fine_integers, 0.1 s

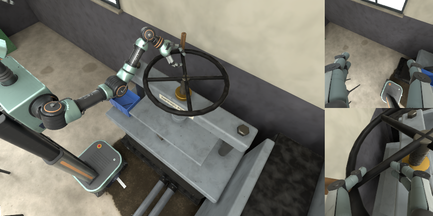R 731 -435 535, 40 -68 -62, -91 -24 -32, 55, tips 0 -37 145, 12 33 145, -12 36 147. L 297 491 741, 57 28 -77, 41 -91 -3, 126, tips 0 75 145, 12 -74 147, -12 -74 147. Camera 65 -825 1247, 41 33 -85, 62 -78 0
73050,-43533,53533,19406,-17413,12116,5476,0,-3719,14525,1151,3332,14466,-1152,3600,14659,29749,49106,74106,-27468,-5738,-9717,12610,0,7515,14544,1152,-7409,14653,-1151,-7409,14653

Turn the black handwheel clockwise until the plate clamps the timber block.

75811,-45679,52951,19366,-18031,11722,5679,0,-3737,14525,1151,3732,14766,-1151,3615,14655,30102,48801,74125,-27463,-5712,-9675,12610,0,7516,14543,1152,-7410,14652,-1151,-7410,14652
